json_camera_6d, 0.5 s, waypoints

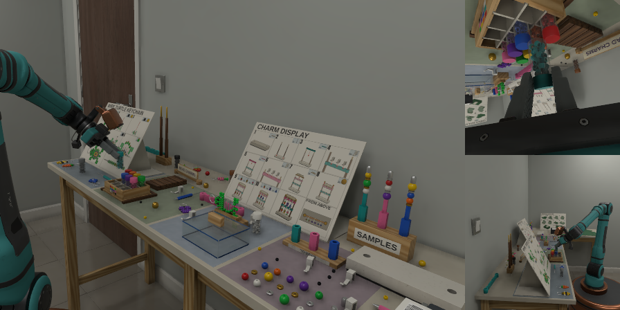R -410 -4 1219, 73 66 15, 1 -23 97, 24. Base. Camera 1233, 5 -97 -23
{"arm": {"position": [-0.410, -0.004, 1.219], "rotation": [-0.681, 0.710, 0.180, 0.013, -0.233, 0.972], "gripper": 0.024}, "base": [0.000, 0.000, 0.000]}

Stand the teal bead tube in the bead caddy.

{"arm": {"position": [-0.410, 0.017, 1.224], "rotation": [-0.681, 0.710, 0.179, 0.013, -0.233, 0.972], "gripper": 0.001}, "base": [0.000, 0.000, 0.000]}
